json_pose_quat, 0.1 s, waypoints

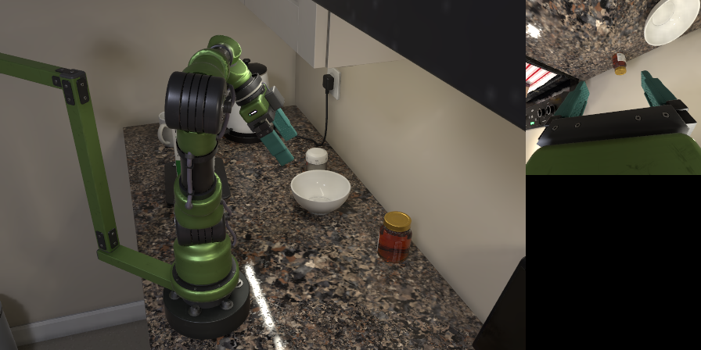R 222 -61 278, 21 -51 -83, 92 38 0, 94. Camera -599 -469 763, 74 42 -52, 49 -87 -1
{"arm": {"position": [0.222, -0.061, 0.278], "rotation": [0.242, 0.532, 0.796, -0.160], "gripper": 0.094}}

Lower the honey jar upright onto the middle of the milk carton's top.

{"arm": {"position": [0.247, -0.145, 0.225], "rotation": [0.255, 0.531, 0.790, -0.170]}}
